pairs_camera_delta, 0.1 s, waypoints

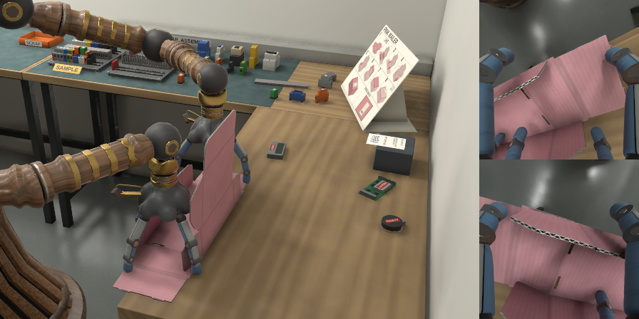R -175 207 1345, -3 87 48, 72 -32 62, 195, tips 0 -110 179, 109 0 179, 0 111 178, -109 0 179. L -81 46 1587, -4 92 39, 3 -39 92, 183, tips 0 102 180, 100 0 181, 0 -100 181, -100 0 181. Base. Camera 1707, 2 -87 -49

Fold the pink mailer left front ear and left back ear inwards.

R: position x=+0 y=+8 z=+4 rotation rx=-1.9 ry=-1.0 rz=+2.0 thumb thumb_x=+0 thumb_y=+1 thumb_z=+0 index index_x=-1 index_y=+1 index_z=+0 middle middle_x=-5 middle_y=-2 middle_z=+0 ring ring_x=+1 ring_y=+1 ring_z=+1 | L: position x=+9 y=+4 z=-4 rotation rx=-0.1 ry=+8.6 rz=+4.5 grip=-1 thumb thumb_x=+0 thumb_y=-2 thumb_z=-2 index index_x=-1 index_y=+0 index_z=-2 middle middle_x=+0 middle_y=+0 middle_z=-2 ring ring_x=+0 ring_y=+0 ring_z=-2 | base forward=+0 left=+0 turn_left=+0.0
